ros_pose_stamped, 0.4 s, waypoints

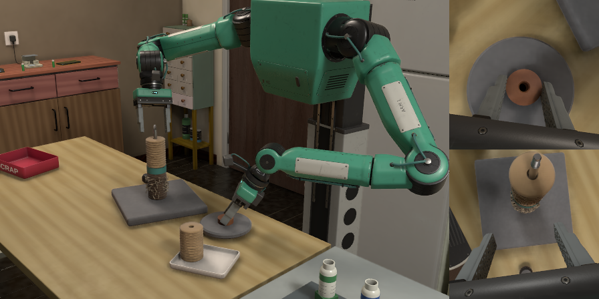R 506 -161 217, 17 39 -91, 98 -16 12, 72. L 461 161 41, 38 -40 -84, -72 -70 1, 42. Base. Camera 1204 1216 659, -54 -78 -32, -82 57 0
right_pose: {position: {x: 0.5056, y: -0.1613, z: 0.2169}, orientation: {x: -0.735, y: -0.643, z: -0.197, w: 0.091}}
right_gripper: {position: 0.0719}
left_pose: {position: {x: 0.4610, y: 0.1615, z: 0.0408}, orientation: {x: 0.884, y: -0.370, z: 0.262, w: 0.117}}
left_gripper: {position: 0.0421}
base: {forward: 0.0000, left: 0.0000, turn_left: 0.000}

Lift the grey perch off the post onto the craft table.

right_pose: {position: {x: 0.5141, y: -0.1244, z: 0.2375}, orientation: {x: -0.857, y: -0.436, z: -0.251, w: 0.111}}
right_gripper: {position: 0.0779}
left_pose: {position: {x: 0.4610, y: 0.1620, z: 0.0398}, orientation: {x: 0.883, y: -0.370, z: 0.263, w: 0.117}}
left_gripper: {position: 0.0366}
base: {forward: 0.0000, left: -0.0001, turn_left: 0.000}
